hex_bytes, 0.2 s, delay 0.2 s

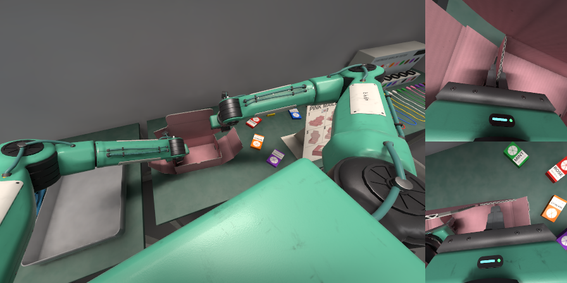R 32 508 493, -13 86 50, 97 0 26, 0. L -188 665 428, -20 89 41, 90 0 44, 3. Base. Head -29 52. Camera 683, 0 78 62, 100 0 0

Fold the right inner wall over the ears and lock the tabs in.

80883D8108A978B841FF8800800800800800800FED800800800800800
